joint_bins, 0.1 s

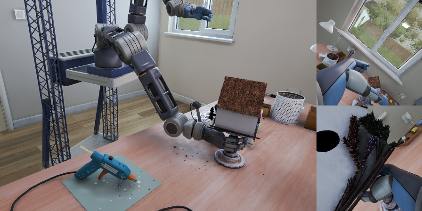R joints 40 86 24 66 138 54 -85, 911 -369 97, 82 57 6, 57 -82 -9, 42, tips 13 13 104, 18 67 106, 3 67 105, -10 66 102. L joints -21 5 0 132 -22 -41 108, 653 -119 467, 31 -95 -8, -94 -32 13, 81, tips 13 10 103, 18 -89 104, 3 -89 105, -11 -90 102. Torso joints 547. Camera 928 -1042 438, -39 84 -38, 90 44 5

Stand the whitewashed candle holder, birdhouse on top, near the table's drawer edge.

128 128 129 127 126 128 131 116 128 129 128 128 128 128 128 128 128 128 128 128 128 128 128 128 128 128 128 255 128 128 128 128 128 128 128 128 128 128 128 128 128
